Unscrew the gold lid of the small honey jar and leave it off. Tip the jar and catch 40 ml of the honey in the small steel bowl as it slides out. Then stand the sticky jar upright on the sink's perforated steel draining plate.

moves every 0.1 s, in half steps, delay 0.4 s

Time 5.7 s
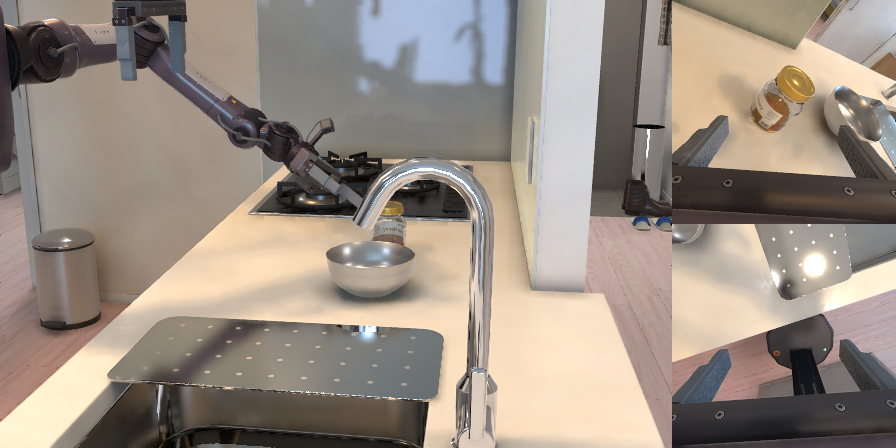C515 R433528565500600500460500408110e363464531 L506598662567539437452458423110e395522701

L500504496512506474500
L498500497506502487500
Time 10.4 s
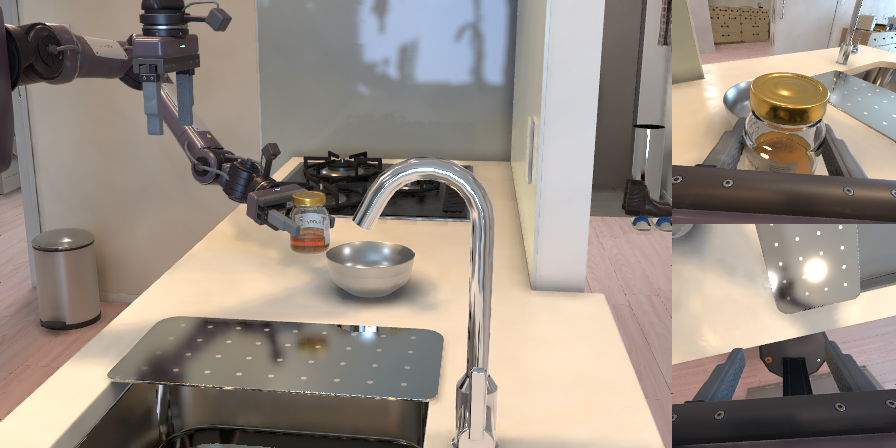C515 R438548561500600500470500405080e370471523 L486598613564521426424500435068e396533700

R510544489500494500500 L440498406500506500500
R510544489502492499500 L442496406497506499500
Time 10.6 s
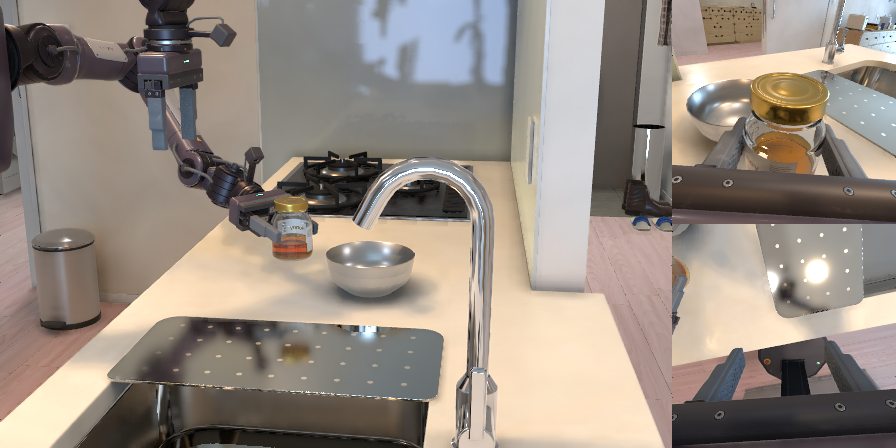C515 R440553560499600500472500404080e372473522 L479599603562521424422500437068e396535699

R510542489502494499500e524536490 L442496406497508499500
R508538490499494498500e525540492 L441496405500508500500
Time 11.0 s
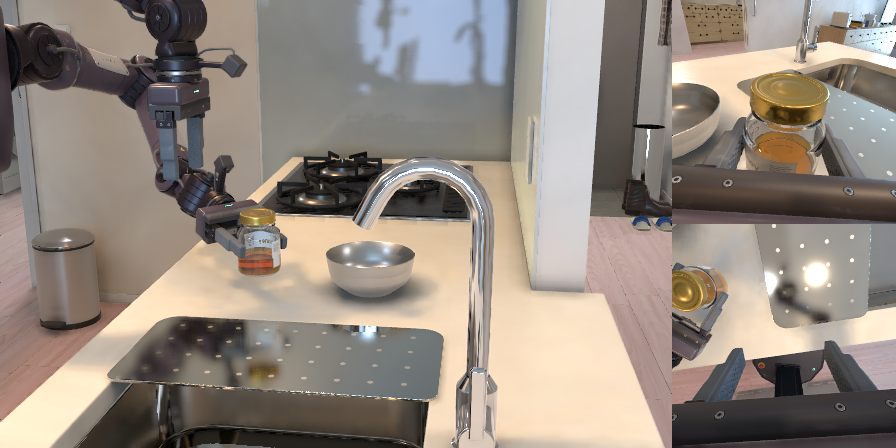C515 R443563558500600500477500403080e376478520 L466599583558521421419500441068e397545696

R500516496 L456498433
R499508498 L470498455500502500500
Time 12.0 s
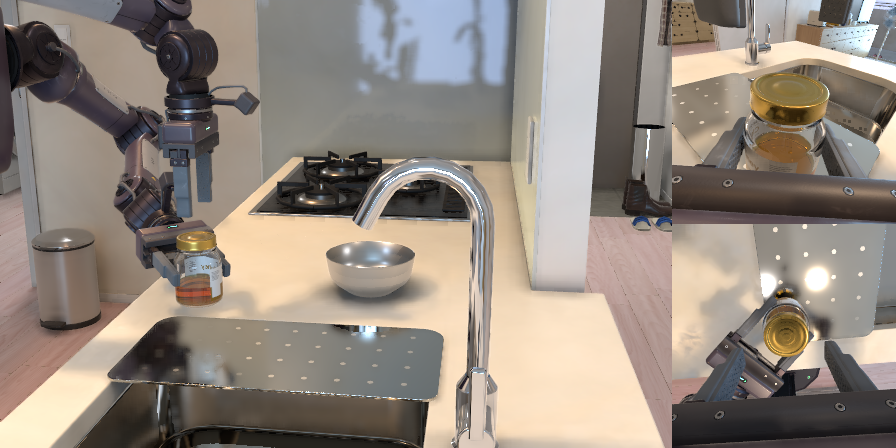C515 R446575556500600500483500401080e382486518 L448599552551521417415500448068e399568682

hold
hold
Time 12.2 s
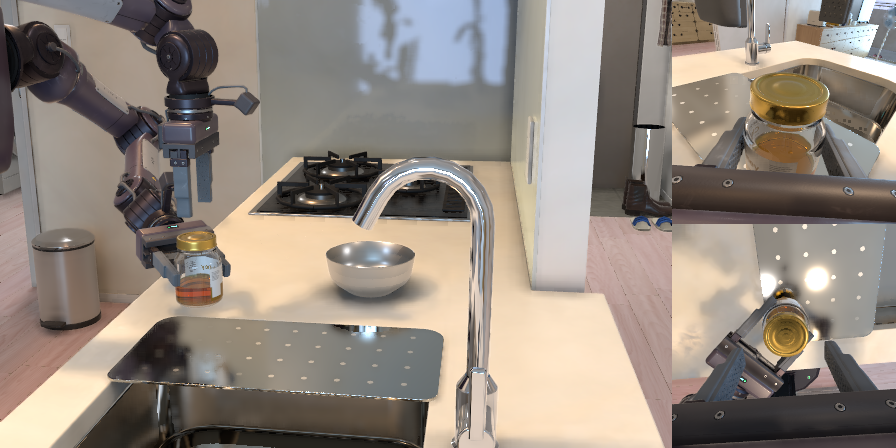C515 R446575556500600500483500401080e382486518 L448599552551521417415500448068e399568682

hold
R497514499
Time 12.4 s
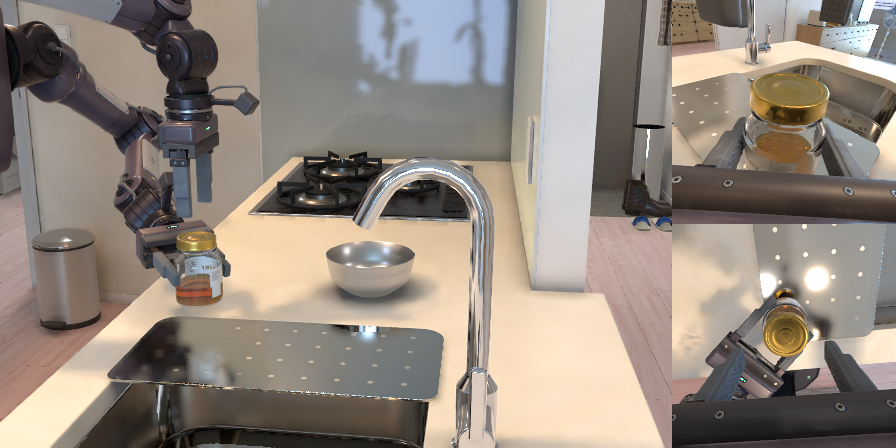C515 R446575556500600500483500401080e381486518 L448599551551521417415500448068e399568682

R498528497
R498542497
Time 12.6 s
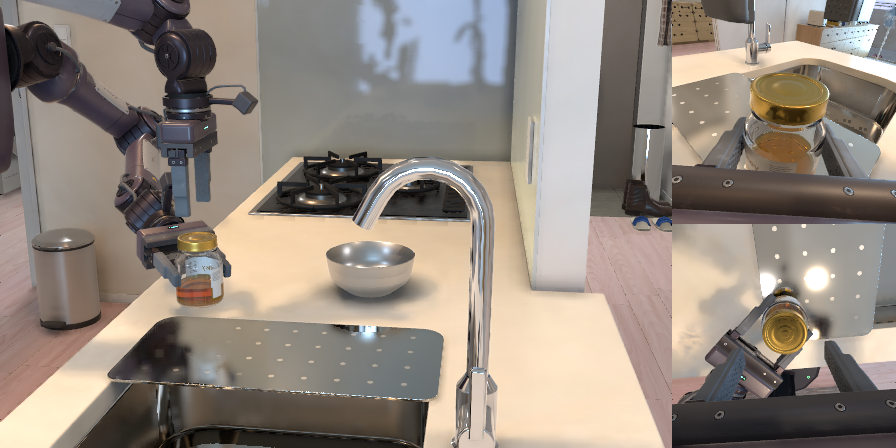C515 R446574556500600500483500401080e381486517 L449599551551521417415500448068e399568682

R500548496e520542490
R495544496
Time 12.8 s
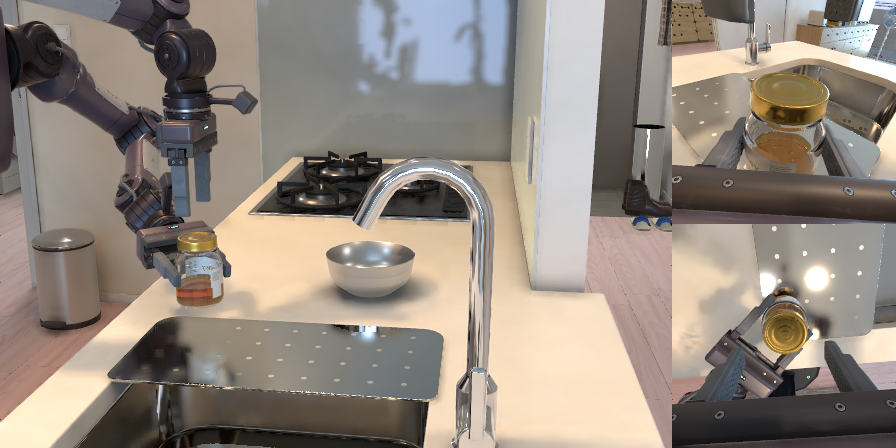C515 R446574556500600500483500401080e381486517 L449599551551521417415500448068e399568682

R496530498500500500460
R496514498499500498460
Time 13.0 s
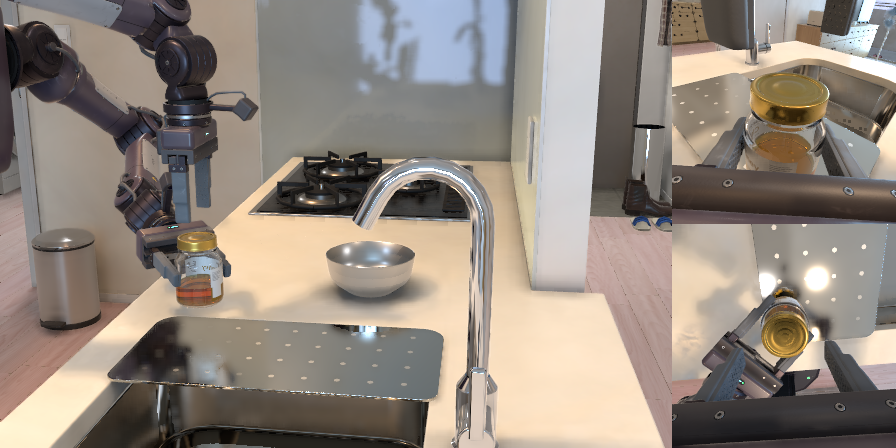C515 R446577556500600500483500401080e382488517 L449599551551521417415500448068e399568682

R496504500499500498460
R496500500
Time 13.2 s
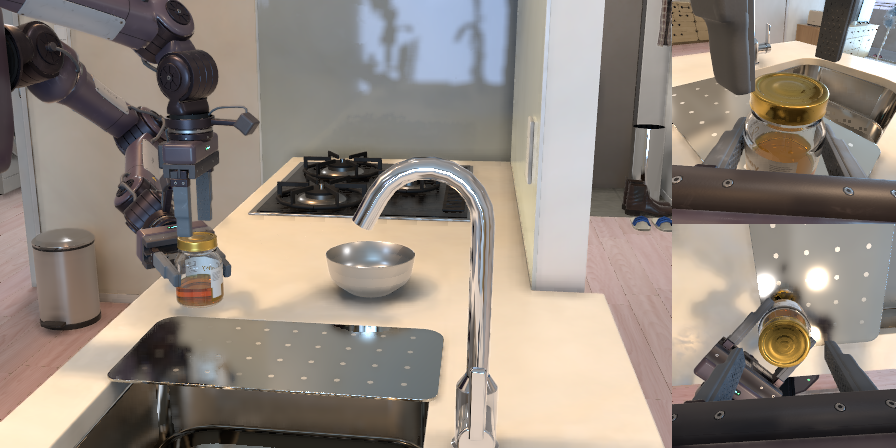C515 R446583555500600500483500401080e384492516 L449599551551521417415500448068e399568682

R497500499502500499460
R497498499502500499473
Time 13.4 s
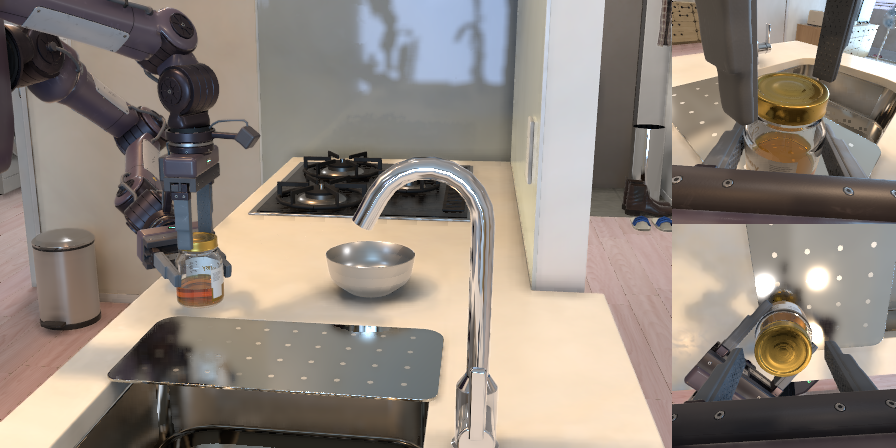C515 R446587555499600500483500401080e385494515 L449599551551521417415500448068e399568682

R496498498500500500500
hold
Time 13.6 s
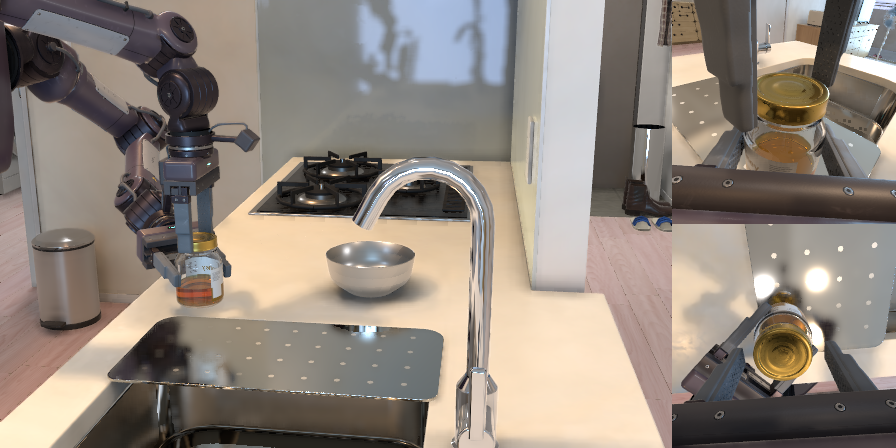C515 R446587555500600500483500401076e385495515 L449599551551521417415500448068e399568682

hold
hold
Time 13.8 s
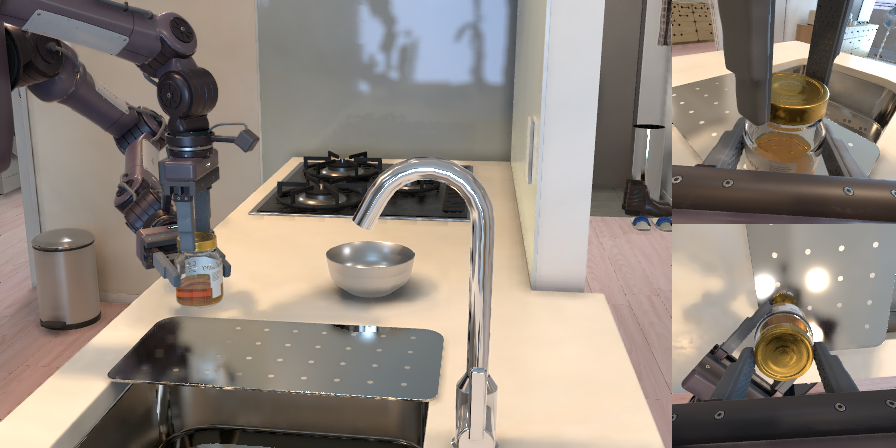C515 R446588555500600500483500401059e385495515 L448599551551521417415500448068e399568682

R496498498500486500500
R496498498500470500500
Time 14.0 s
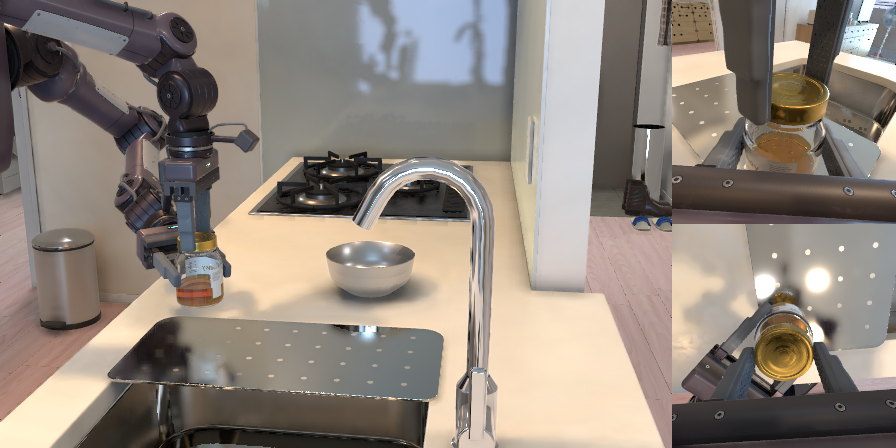C515 R446587555500600500483500401058e385495515 L449599551551521417415500448068e399568682

R497498499500452500500
R497498499500436500500
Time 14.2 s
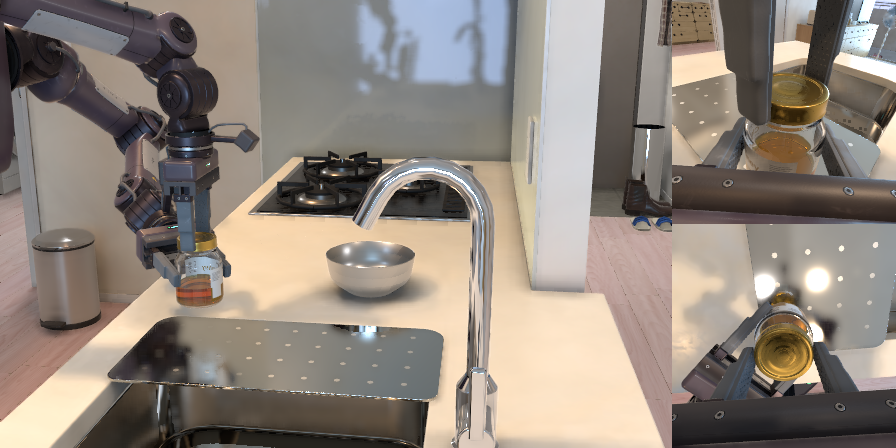C515 R446587555500600500483500401058e385495515 L449599551551521417415500448068e399568682

R496498500500418500500e494478520
R496498500500404500500
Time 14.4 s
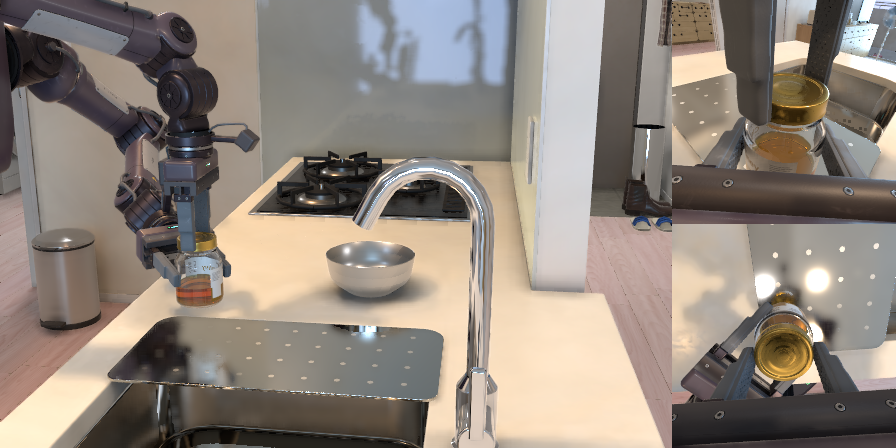C515 R446587555500600500487500401058e385495515 L449599551551521417415500448068e399568682

R496498500500398500500
R497498499500396500500e498492513
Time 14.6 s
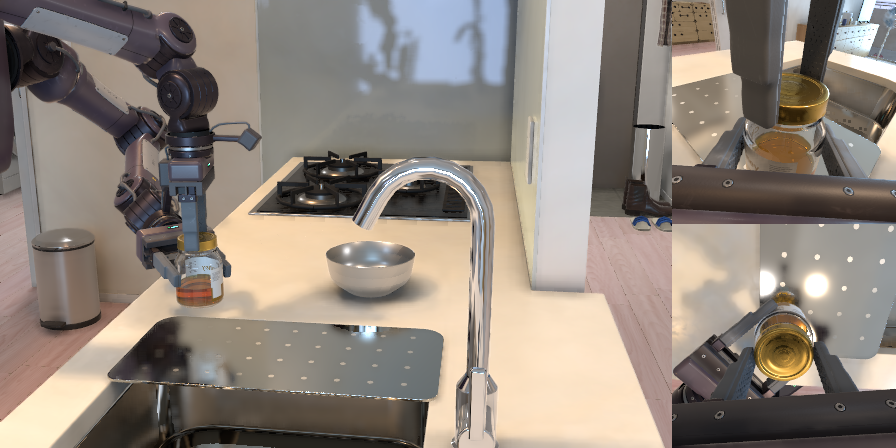C515 R446587555500600500504500400058e385494516 L449599551551521417415500447068e399568682

R496498498500396500500e501500506
R496498498500396500500e502504503
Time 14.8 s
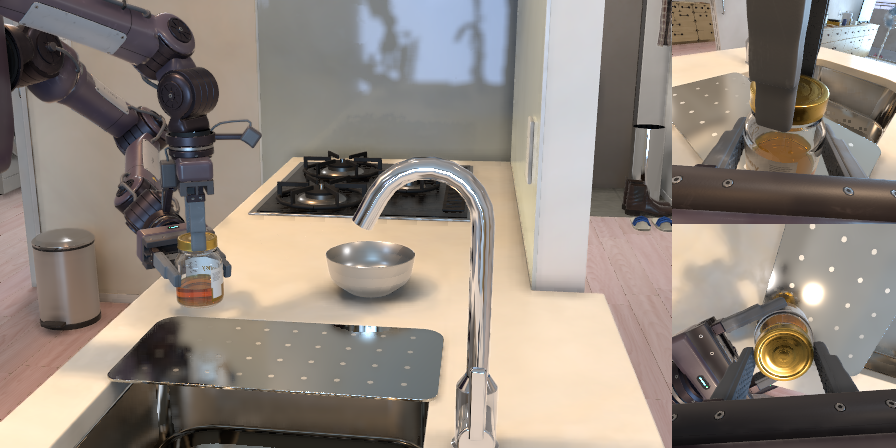C515 R446587555500600500534500406058e384491517 L449599551551521417415500447068e399568682

R496498500500396500500e502504503
R496498500500396500500e502504503
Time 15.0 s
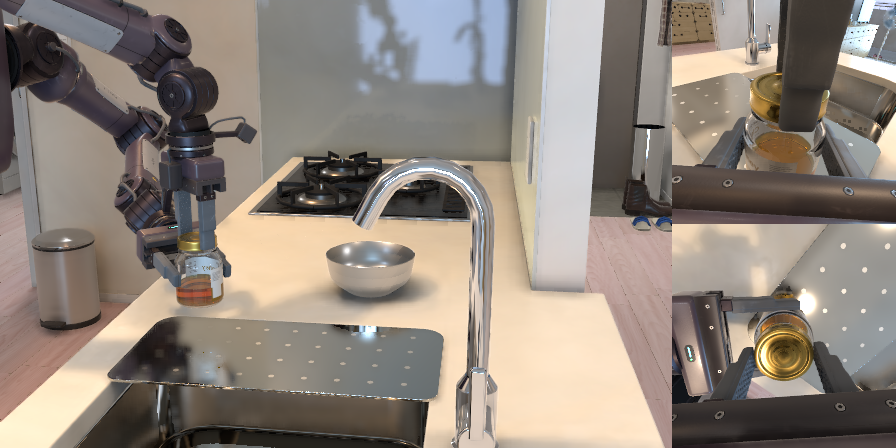C515 R446587555500600500567500425058e383488519 L449599552551521417415500448068e399568682

R496498500500396500500e503502505
R496498500500396500500e501502506
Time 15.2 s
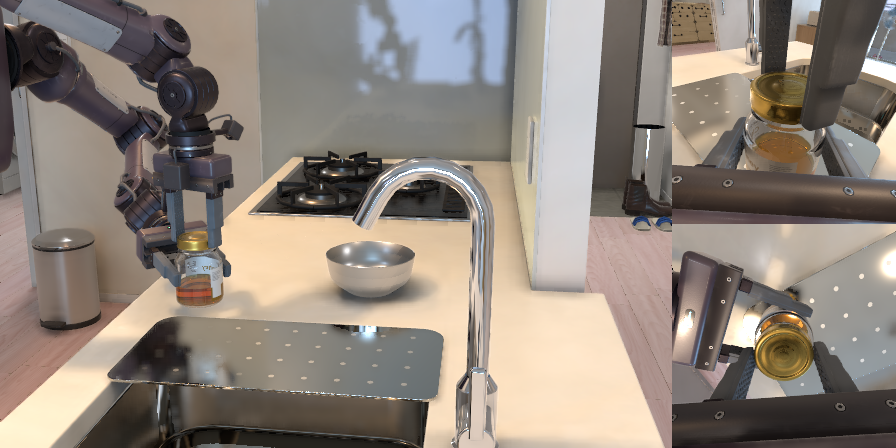C515 R446587555500600500590500457058e383488519 L448599551551521417415500448068e399568682

R496498500500396500500e502502503
R494498499500396500500e503506501
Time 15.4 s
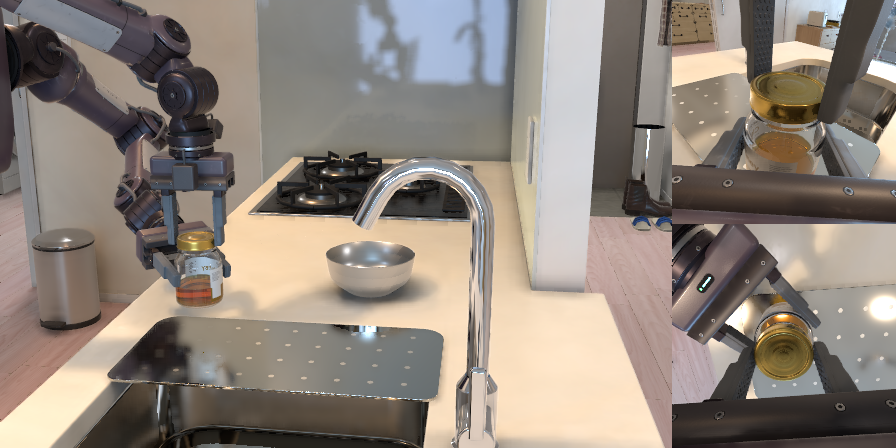C515 R446587555500600500600500495058e383488519 L448599551551521417415500448068e399568682

R494498499500396500500e503504501
R494498499500398500500e502502503
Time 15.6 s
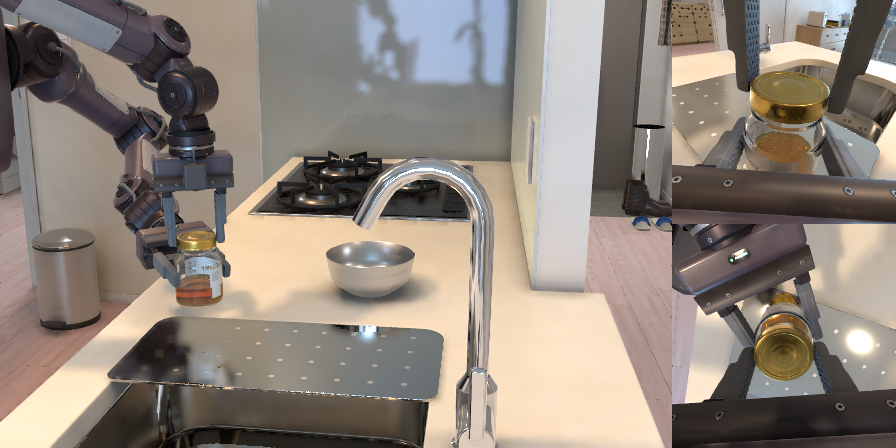C515 R446587555500600500594500534058e383488519 L448599551551521417415500448068e399568682

R494498499500396500500e501500506
R493498500500396500500e500502504
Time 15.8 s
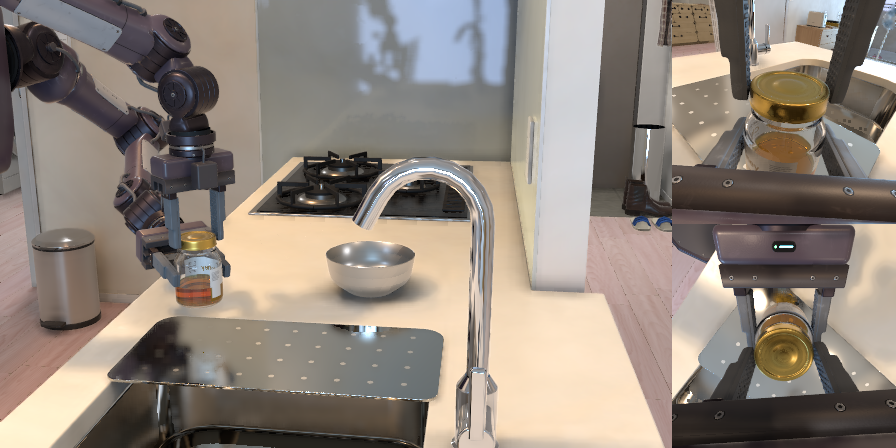C515 R446587555500600500574500567058e383488520 L448599551551521417415500448068e399568682

R494496499500396500500e503504501
R494496499500396500500e503504501 L500498500
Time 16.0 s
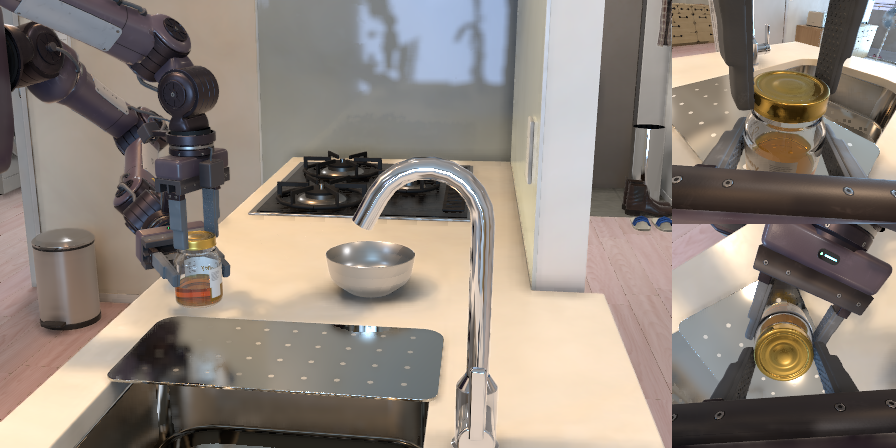C515 R446587555500600500542500591058e383488519 L448599551551521417415500448068e399568682

R494496499500398500500e502502503
R494496499500398500500e500500504
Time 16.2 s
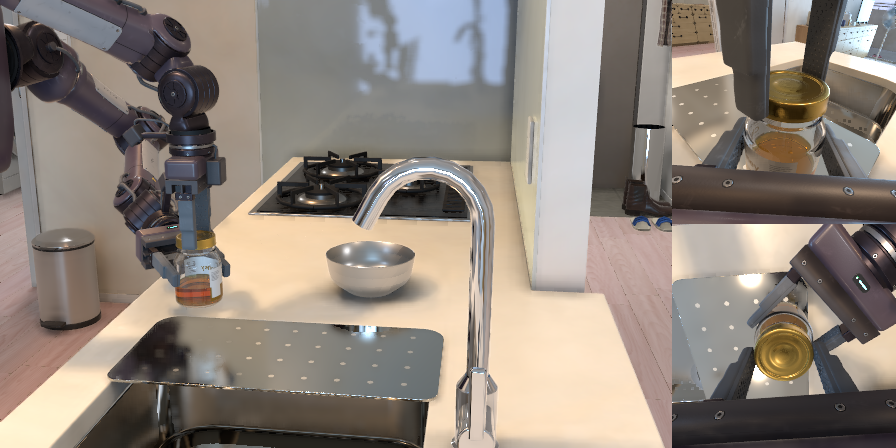C515 R446587555500600500504500600058e382487520 L448599551551521417415500448068e399568682

R494496499500396500500e499500503
R496496498500396500500e502504499
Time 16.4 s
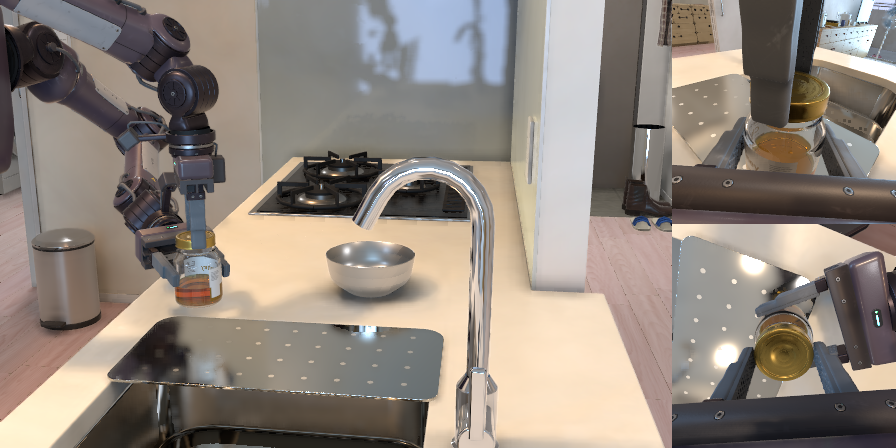C515 R446587555500600500465500594058e382487520 L448598551551521417415500448068e399568682

R496494498500396500500e503502501
R496494498500400500500e499498503
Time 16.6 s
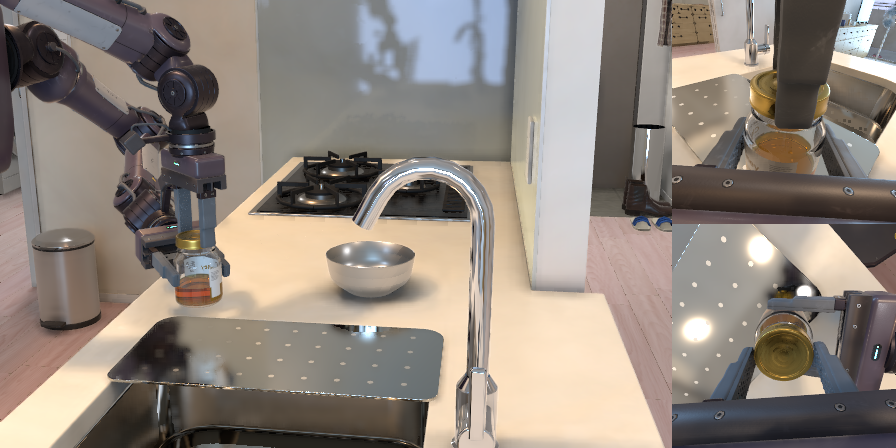C515 R446587555500600500433500574058e382487520 L448598551551521417415500448068e399568682

R496496498500416500500e501502502
R496496498500436500500
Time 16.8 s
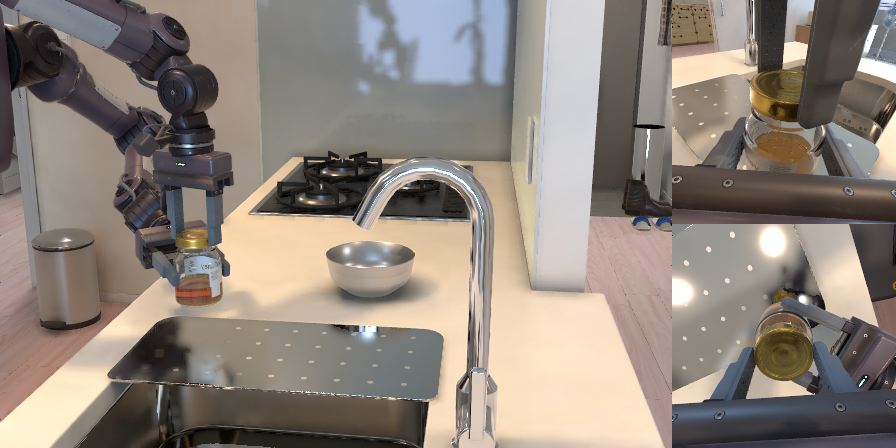C515 R446586555500600500409500542058e382487520 L448598551551521417415500448068e399568682

R497498499500466500500
R496498498500490500500
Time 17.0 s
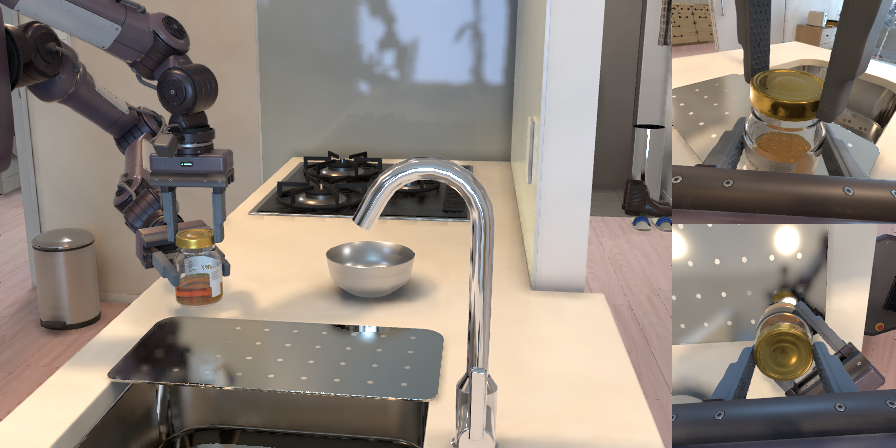C515 R446586555500600500400500504058e382487520 L448599551551521417415500448068e399568682

R496498498
R496498498500500500500
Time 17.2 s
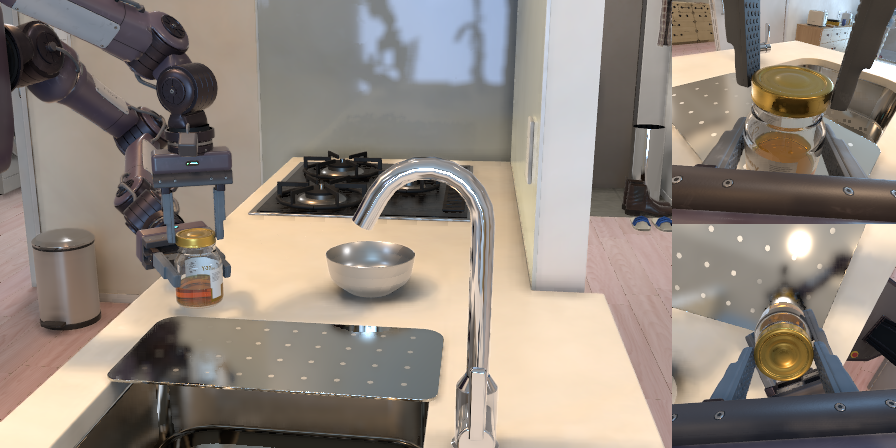C515 R446586555500600500404500472058e382486520 L448599551551521417415500448068e399568682

R496496498
R496482498
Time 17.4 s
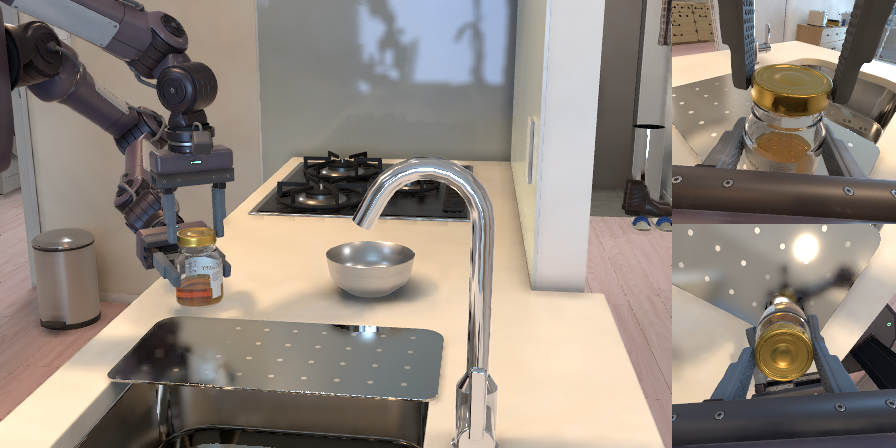C515 R446586555500600500409500458058e382486521 L448599551551521417415500448068e399568682

R495472496500502500500
R492486484500512500500
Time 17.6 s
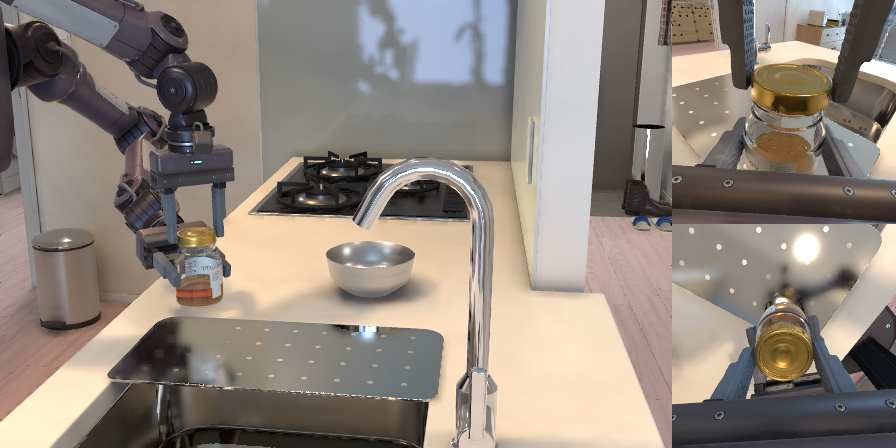C515 R446586555500600500410500457058e382486520 L448599551551521417415500448068e399568682

R490512469500524500500 L497498502
R489544460500530500500 L504496514
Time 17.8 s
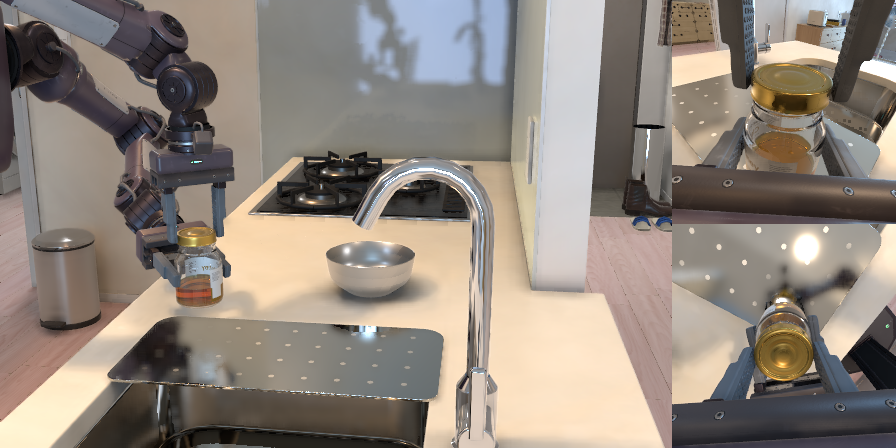C515 R446585555500600500410500457058e382485521 L448599551551521417415500448068e399568682

R491570459500530500500 L512494530
R491588470500522500500 L531480554
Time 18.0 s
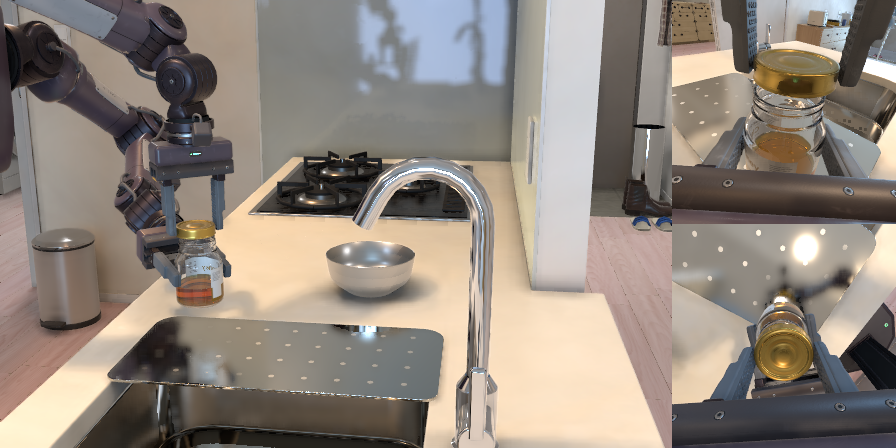C515 R446582554500600500409500458058e381484520 L449599551551521417415500447068e399568682

R488600481498512501500 L553472575495496496500
R496592498e528572492 L564486573500496500500
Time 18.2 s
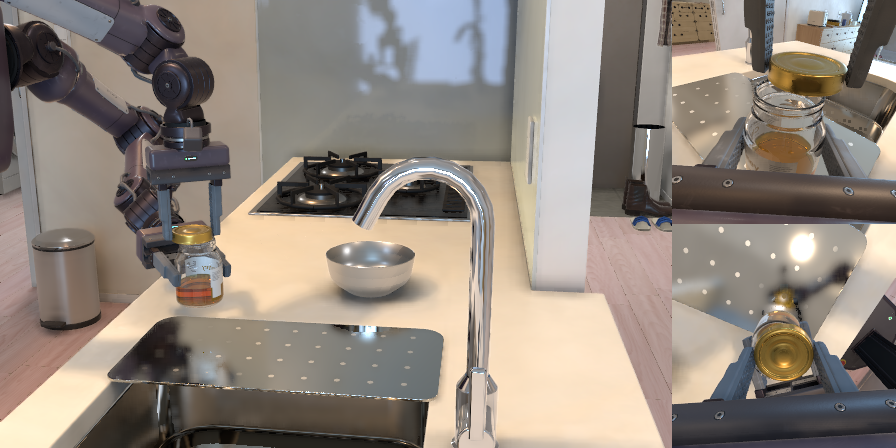C515 R445585550500600500405500468058e380485518 L449599552551521417415500448068e399568682

R497586499e526576493 L579480560500494500500
R496570498e520564497 L591476545500494500500
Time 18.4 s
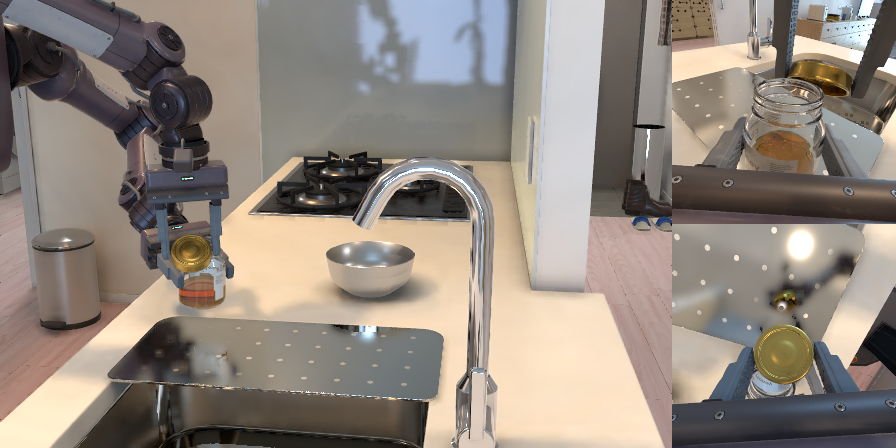C515 R445593546500600500402500479059e382488514 L451598556551522417415500448068e399565685

R498550497e513552499 L594476534500494500500
R496534498 L593474532497494502500
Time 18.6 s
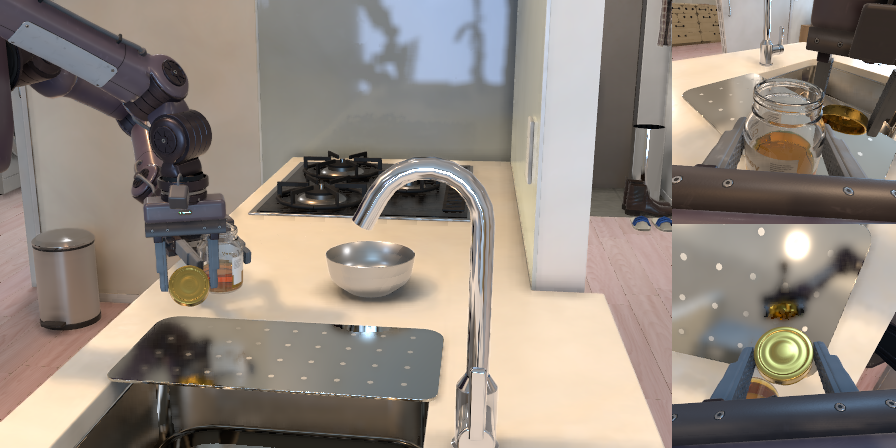C515 R444604545500600500402500482058e384494512 L457597565552521417415500447068e399558690

R494538494500500500525 L594476534495494508500
R498530492 L591482533489494516500
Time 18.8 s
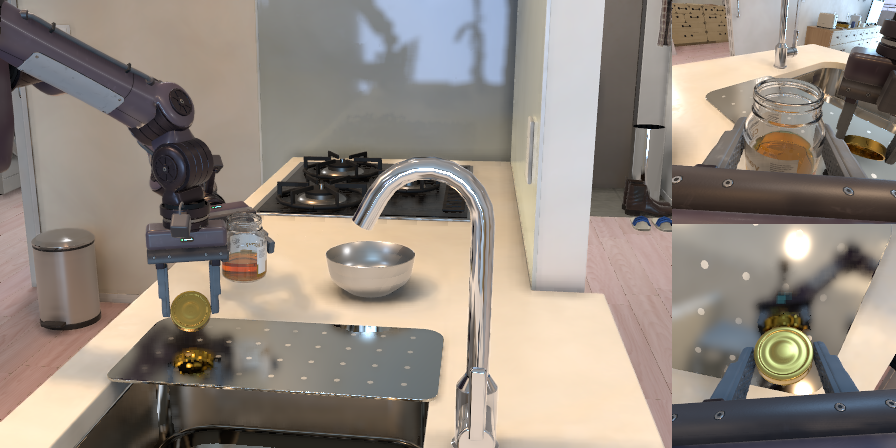C515 R444613545500600500402500482058e387503511 L466595571554521418416500445068e399553692

R500508496 L577482530484496524500
L553486529482498528500
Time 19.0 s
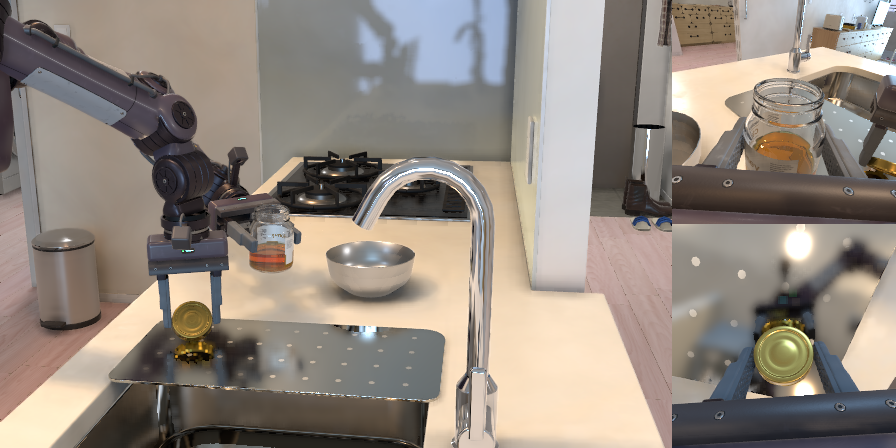C515 R444615546501600500402501482059e388507510 L476592575555521419418499443068e401551692

L536488525479498527500
L527490521479498527500
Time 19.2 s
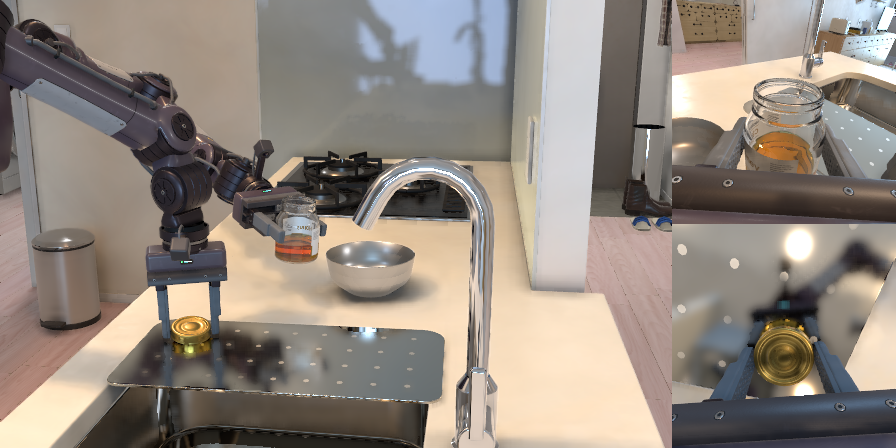C515 R444620546500600500402500482059e389510510 L487590579556521420419494442068e402551691

R496494500500500500500 L525490518480500529500
R497482499 L515486509478500530500
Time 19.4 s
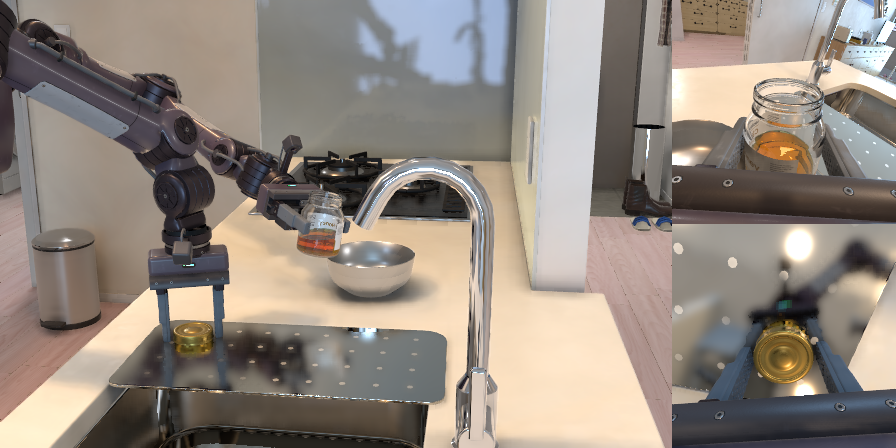C515 R445620545500600500402500482070e389510511 L496589582555521419421482442068e404551690

R499466498 L503486501478500530500
R491446494 L493486497479500527500
